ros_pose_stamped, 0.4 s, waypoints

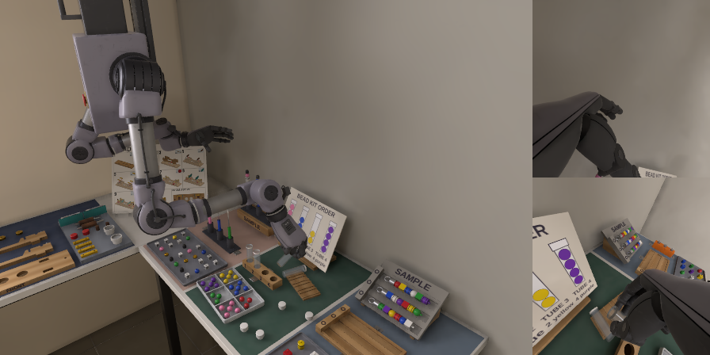R 394 -373 876, 12 32 -94, 36 -90 -26, 16, tips 15 30 124, 22 61 125, 5 61 125, -12 41 57, -27 39 52. L 344 108 1104, 40 -89 -22, -88 -30 -37, 96, tips 15 12 123, 26 -105 124, 5 -106 125, -16 -106 121, -40 -102 103. Base. Camera -97 -1221 1560, 39 82 -41, 90 -44 -3
right_pose: {position: {x: 0.3943, y: -0.3729, z: 0.8755}, orientation: {x: -0.970, y: -0.171, z: -0.089, w: 0.150}}
right_gripper: {position: 0.0157}
right_thumb: {thumb_x: 0.0146, thumb_y: 0.0304, thumb_z: 0.1242}
right_index: {index_x: 0.0217, index_y: 0.0612, index_z: 0.1254}
right_middle: {middle_x: 0.0050, middle_y: 0.0611, middle_z: 0.1251}
right_ring: {ring_x: -0.0116, ring_y: 0.0414, ring_z: 0.0572}
right_little: {little_x: -0.0274, little_y: 0.0389, little_z: 0.0520}
left_pose: {position: {x: 0.3439, y: 0.1075, z: 1.1038}, orientation: {x: 0.562, y: -0.542, z: 0.580, w: 0.233}}
left_gripper: {position: 0.0960}
left_thumb: {thumb_x: 0.0150, thumb_y: 0.0121, thumb_z: 0.1231}
left_index: {index_x: 0.0259, index_y: -0.1054, index_z: 0.1244}
left_middle: {middle_x: 0.0050, middle_y: -0.1062, middle_z: 0.1253}
left_ring: {ring_x: -0.0161, ring_y: -0.1060, ring_z: 0.1214}
left_little: {little_x: -0.0397, little_y: -0.1020, little_z: 0.1032}
base: {forward: 0.0000, left: 0.0000, turn_left: 0.000}

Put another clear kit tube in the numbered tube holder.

right_pose: {position: {x: 0.3701, y: -0.3553, z: 0.8919}, orientation: {x: -0.897, y: -0.302, z: -0.206, w: 0.248}}
right_gripper: {position: 0.0007}
right_thumb: {thumb_x: 0.0165, thumb_y: 0.0454, thumb_z: 0.1196}
right_index: {index_x: 0.0207, index_y: 0.0522, index_z: 0.1226}
right_middle: {middle_x: 0.0050, middle_y: 0.0546, middle_z: 0.1223}
right_ring: {ring_x: -0.0115, ring_y: 0.0418, ring_z: 0.0564}
right_little: {little_x: -0.0274, little_y: 0.0397, little_z: 0.0509}
left_pose: {position: {x: 0.3440, y: 0.1075, z: 1.1038}, orientation: {x: 0.562, y: -0.542, z: 0.580, w: 0.233}}
left_thumb: {thumb_x: 0.0150, thumb_y: 0.0120, thumb_z: 0.1231}
left_ring: {ring_x: -0.0162, ring_y: -0.1061, ring_z: 0.1213}
